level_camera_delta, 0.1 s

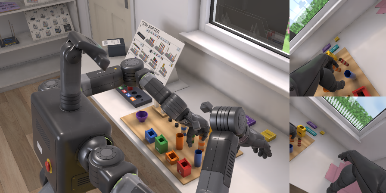R 270 712 738, 0 100 0, 85 0 53, 96, tips 15 -12 123, 21 106 124, 4 106 125, -13 107 122, -28 104 102. L 174 865 995, -1 100 0, -85 -1 -53, 31, tips 15 -15 125, 15 -78 125, 6 -44 74, -10 -40 66, -21 -39 60. Base. Camera 985, -2 55 84, 100 3 0

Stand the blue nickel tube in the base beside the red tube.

R500500501500500500500 L507514487500500499499t500500500i500500500m500500500r500500500l500500500 B500500500
